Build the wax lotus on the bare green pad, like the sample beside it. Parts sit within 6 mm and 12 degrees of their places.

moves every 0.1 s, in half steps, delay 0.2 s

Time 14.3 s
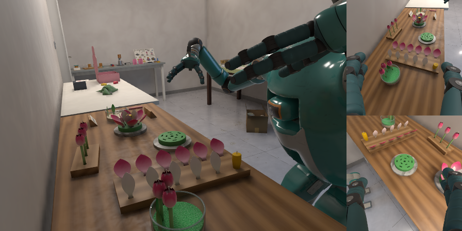C518 R511541501473559424404488524126t500425646i512574647m488574647e575560563 L537513342440551562576513564126t500575645i512426647m488426647e607548293

hold
R500494500 L500494500
R502478501e495486496 L503478500e490486503
R502458501500500503500e495470493 L504458501500500503500e485472506
R500446500e497456495 L503446500e488458506
R501444498e497450498 L501444498e492450504
R500450500e501452498 L500450500e498452503
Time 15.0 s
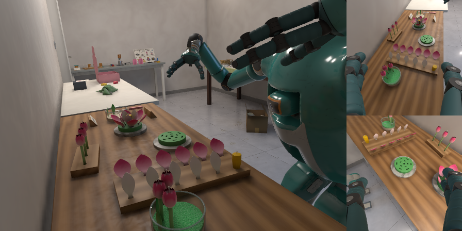C518 R511532501473559424404487524126t500425646i512574647m488574647e574554562 L537505342439550562576514564126t500575645i512426647m488426647e605542294

R500458500e505456497 L500458500e502458504
R499472502e511462496 L497474500e507468508
R497492500500500497500e515476497 L496492499500500497500e508482509
R498506499 L496504499
hold
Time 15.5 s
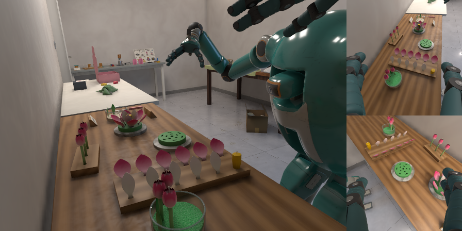C518 R511523501473559424404487524126t500425646i512574647m488574647e575543561 L537495342440550562576513563126t500575645i512426647m488426647e605532296

hold
hold
hold
B501498503
B504492510
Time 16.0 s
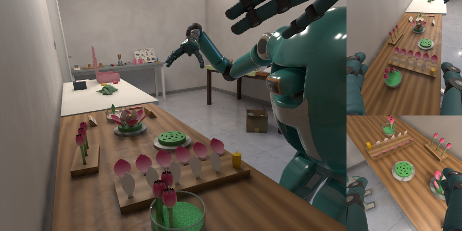C518 R511524501473559424404488524126t500425646i512574647m488574647e576543561 L537496342440551562576513563126t500575645i512426647m488426647e605532296

B507485520
B510478529
B513473536
B515469541
B516467544
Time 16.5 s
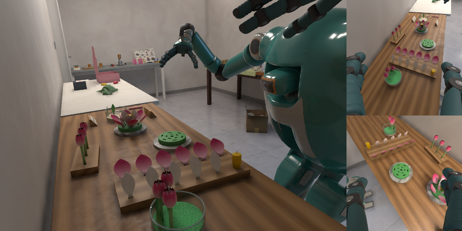C518 R501524500480559422402488516126t500425646i512574647m488574647e560543565 L539496344435550557571513569126t500575645i512426647m488426647e611532303

B516467544
B515469542
B513472538
B511476532
B508482524
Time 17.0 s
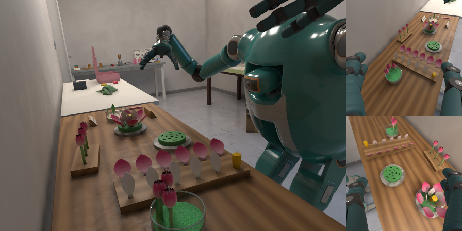C518 R482524496491559420401488502126t500425646i512574647m488574647e534543568 L543496347427551547560513579126t500575645i512426647m488426647e619532315

B505489514
B502496506
hold
R501498498
hold
